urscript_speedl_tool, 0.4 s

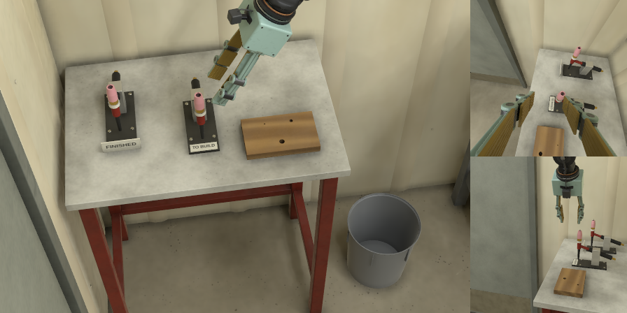R -75 1323 1231, -50 87 -6, -13 0 99, 70. Camera 1593, -2 79 61, 100 3 0

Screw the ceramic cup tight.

halt
